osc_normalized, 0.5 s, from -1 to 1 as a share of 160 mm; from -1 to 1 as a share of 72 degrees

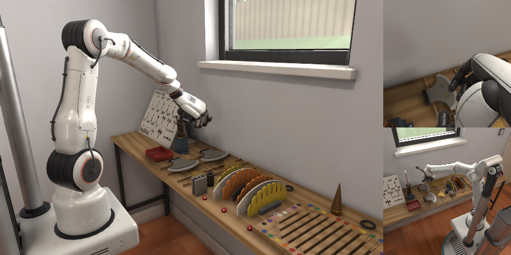R 636 276 183, 16 41 -90, 74 -65 -17, 28, tips 23 32 155, 24 101 156, 9 62 105, -14 57 94, -31 55 84. Base. Camera -50 -785 555, 51 81 -29, 84 -55 -4

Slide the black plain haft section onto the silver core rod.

[-0.022, -0.337, -0.124, 0.004, 0.074, -0.283, 0.59, 0.000, 0.000, 0.000, 0.000, 0.000, 0.000, 0.000, 0.000, 0.000, 0.000, 0.000, 0.000, 0.000, 0.000, 0.000, 0.000, 0.000, 0.000]
